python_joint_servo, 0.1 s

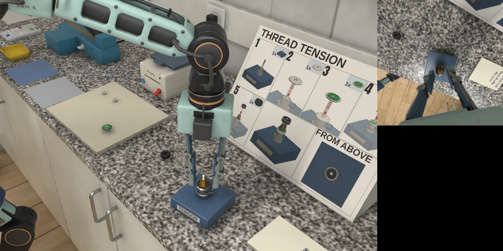R joints 27 64 21 50 -21 69 -81, 665 -213 87, 0 0 -100, 95 -31 0, 35. Torso joints 378. Base. Camera 551 -778 621, 12 81 -58, 99 -15 0
arm.servo_j([0.477, 1.112, 0.374, 0.881, -0.361, 1.202, -1.421])
arm.gripper.move(0.035)
torso.move(0.378)
base.move(0.000, 0.000, 0.000)

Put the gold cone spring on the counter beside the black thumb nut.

arm.servo_j([0.477, 1.111, 0.374, 0.882, -0.361, 1.201, -1.421])
arm.gripper.move(0.013)
